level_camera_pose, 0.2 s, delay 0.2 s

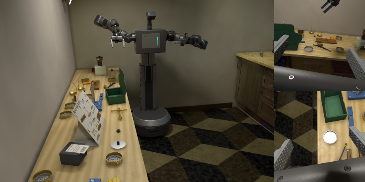R -204 399 2414, 14 73 -66, -96 -8 -28, 108. L 362 386 2468, -99 7 -15, -14 13 98, 110. Base. Camera 1637, -1 35 94, 100 3 0
R449600853514573434404492472108 L591597867401507485486513598110 B500500500

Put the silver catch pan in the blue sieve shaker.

R438613844512566426401501485046
